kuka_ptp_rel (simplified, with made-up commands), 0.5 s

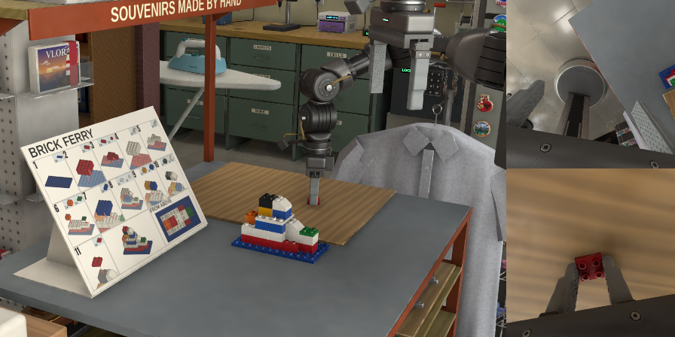R joints 100 92 -125 97 -65 -3 -63, 296 -646 23, 0 0 -100, -38 -92 0, 31. L joints 155 -7 -136 95 -26 60 -159, 457 5 427, 0 0 -100, 0 -100 0, 110. Torso joints 757. Base. Camera 992 965 639, -30 -91 -30, -95 30 3

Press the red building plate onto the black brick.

R: PTP_REL {A1 3.22, A2 -4.12, A3 7.35, A4 6.73, A5 -10.42, A6 0.46, A7 14.27}
R: GRIP(18.3)
L: PTP_REL {A1 -0.10, A2 -0.05, A3 -0.09, A4 -0.14, A5 0.01, A6 0.05, A7 -0.08}
